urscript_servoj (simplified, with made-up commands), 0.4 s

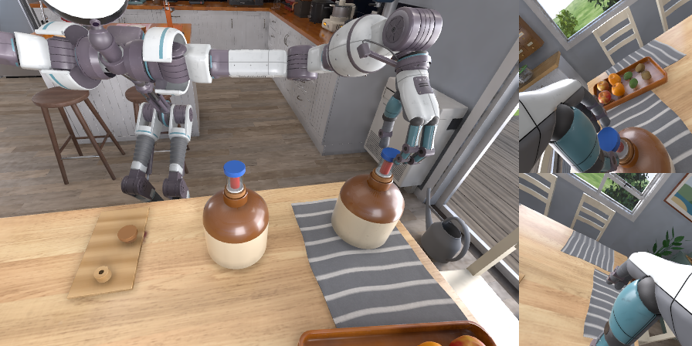R joints 152 49 -76 114 85 -98 64, 670 -152 415, 0 0 -100, 100 0 0, 119, tips 21 -14 152, 30 130 154, 6 130 155. L joints 113 94 -50 75 87 -78 -5, 588 869 287, 0 -1 -100, -97 -25 0, 45, tips 21 -24 153, 30 -90 155, 5 -89 154. Torso joints 266. Base. Camera 1079 571 604, -77 -2 -64, -5 100 4
right: servoj([2.6514, 0.8544, -1.3271, 1.9870, 1.4805, -1.7042, 1.1105])
right: rq_move(0)
right: set_thumb([0.021, -0.014, 0.152])
right: set_index([0.030, 0.130, 0.154])
right: set_middle([0.006, 0.130, 0.155])
left: servoj([1.9680, 1.6345, -0.8781, 1.3053, 1.5238, -1.3653, -0.0814])
left: rq_move(158)
left: set_thumb([0.021, -0.024, 0.153])
left: set_index([0.030, -0.090, 0.155])
left: set_middle([0.005, -0.089, 0.154])
set_torso([0.266])
set_base([0.000, 0.000, 0.0000])

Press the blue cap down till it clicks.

right: servoj([2.6521, 0.8548, -1.3266, 1.9882, 1.4810, -1.7046, 1.1113])
left: servoj([1.9722, 1.6577, -0.8617, 1.3256, 1.5329, -1.3887, -0.0803])
left: rq_move(141)
left: set_thumb([0.021, -0.020, 0.153])
left: set_index([0.030, -0.094, 0.155])
left: set_middle([0.005, -0.094, 0.154])
set_base([0.000, 0.000, -0.0001])
